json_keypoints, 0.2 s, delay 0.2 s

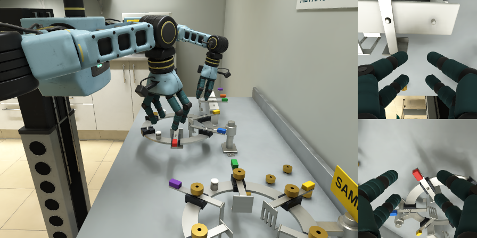R 363 -261 198, 8 13 -99, -86 52 0, 49, tips 19 -32 131, 19 33 131, -19 32 131, -19 -32 131. L 481 184 124, -25 -1 -97, 1 -100 0, 24, tips 18 20 131, 19 -20 131, -19 -20 131, -19 20 131. Base. Camera 408 -861 452, -3 92 -39, 100 3 0
{"right": {"points": [353.3, -275.9, 316.8, 392.1, -278.4, 198.1, 333.1, -242.6, 198.1], "thumb": [19.1, -32.4, 131.4], "index": [18.6, 32.8, 130.9], "middle": [-18.6, 32.2, 131.3], "ring": [-18.6, -32.2, 130.9]}, "left": {"points": [510.2, 184.5, 240.3, 481.0, 162.0, 124.0, 480.4, 205.6, 123.9], "thumb": [18.2, 19.8, 131.1], "index": [18.6, -20.0, 130.8], "middle": [-18.6, -19.7, 131.1], "ring": [-18.6, 19.8, 131.1]}, "base": [0.0, 0.0, 0.000]}

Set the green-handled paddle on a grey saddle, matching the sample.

{"right": {"points": [353.1, -275.8, 316.7, 391.9, -278.3, 198.1, 332.9, -242.5, 198.1], "thumb": [19.1, -32.9, 130.9], "index": [18.6, 32.5, 131.0], "middle": [-18.6, 31.8, 130.9], "ring": [-18.6, -32.5, 131.0]}, "left": {"points": [519.8, 219.4, 244.7, 521.7, 183.0, 128.3, 485.6, 206.8, 128.3], "thumb": [18.3, 19.1, 131.1], "index": [18.6, -19.6, 130.8], "middle": [-18.6, -19.8, 131.0], "ring": [-18.6, 19.8, 131.0]}, "base": [0.1, -0.1, 0.000]}
